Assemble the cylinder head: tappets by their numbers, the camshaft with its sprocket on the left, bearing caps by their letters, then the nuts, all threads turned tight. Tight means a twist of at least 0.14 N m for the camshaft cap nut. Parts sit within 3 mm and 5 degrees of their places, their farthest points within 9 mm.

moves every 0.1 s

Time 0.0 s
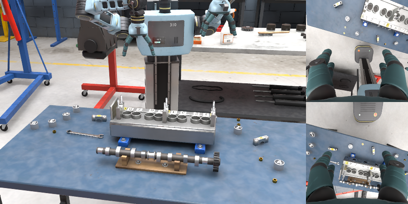C524 R482601614500600500600500509112t519434631i519566631m481566631r481434631e418559654 L567575595500600500400500491112t519566631i519434631m481434631r481566631e589542665

R500499501 L500500502
R500497501 L500497502
R500490501e501491499 L500490502e498492498
R500481502e501482499 L500480501e498483498
R501472502e501473499 L501472501e498475498
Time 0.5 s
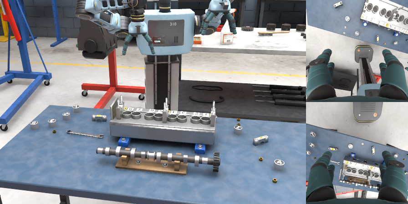C524 R482598613500600500600500509112t519434631i519566631m481566631r481434631e418556654 L567572595500600500400500491112t519566631i519434631m481434631r481566631e588540665

R501468502e501470499 L501468502e498472497
R501469501e501470499 L501469502e498472498
R500474501e501473499 L500475502e500473499
L500485501e501482499
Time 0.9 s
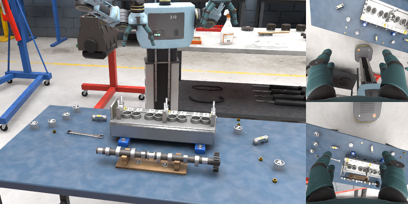C524 R482589614500600500600500509112t519434631i519566631m481566631r481434631e418547654 L567563595500600500400500491112t519566631i519434631m481434631r481566631e588531665

Le501491499
hold
hold
hold
hold
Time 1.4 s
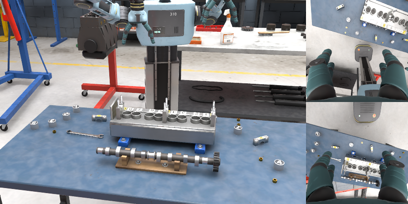C524 R482587614500600500600500509112t519434631i519566631m481566631r481434631e418545654 L567561595500600500400500491112t519566631i519434631m481434631r481566631e589529665

R500500501t500506500i500494500m500494500r500506500 L501500503500499500500t500494500i500506500m500506500r500494500
R499501500500499500500t500512500i500488500m500488500r500512500 L503502503500498500500t500488500i500512500m500512500r500488500
R495507498500497500500t500512500 L507508505500494500500t500488500i500512500m500512500r500488500
R490513495500495500500t500511500i500489500m500489500r500511500 L512515507500490500500t500489500i500511500m500511500r500489500e520504504
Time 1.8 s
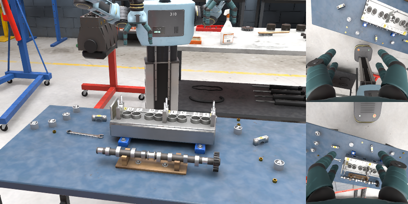C524 R481588613500600500599500511093t519446631i519555632m481555632r481445632e418545654 L568563595500600500401500487093t519554631i519445631m481445631r481555631e590528666

R482522491500493500500t500511500i500489500m500489500r500511500 L520526511500484500500t500489500i500511500m500511500r500489500e532506509
R475529486500490500500t500511500i500489500m500489500r500511500 L528535515500479500500t500489500i500511500m500511500r500489500e543511512
R467536481500488500500t500511500i500489500m500489500r500511500 L537543519500474500500t500489500i500511500m500511500r500489500e551516516
R460541477499486500500t500511500i500490500m500490500r500510500 L543547522500470500500t500489500i500511500m500511500r500489500e554521519
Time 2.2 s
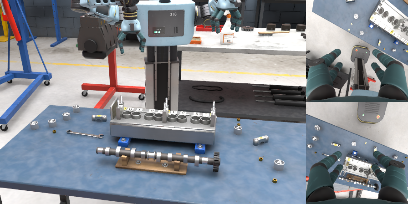C524 R473598608501600501598499521068t519459631i519543632m481543632r481457632e413550654 L577574599500600500406500465068t519541631i519457631m481457631r481543631e602531669

R454543474499484501500t500511500i500489500m500489500r500511500 L547549524500468500500t500489500i500511500m500511500r500489500e555527521
R451543472499484501500t500505500i500489500m500489500r500511500 L549550525500467500500t500496500i500511500m500511500r500489500e554532522
R449543471499483501500t500505500i500496500m500496500r500504500 L550550526500467500500t500495500i500505500m500505500r500495500e551536524
R449543471499483501500i500495499m500495499r500505499 L552550526500467500500t500496500i500505500m500505500r500495500e547540525
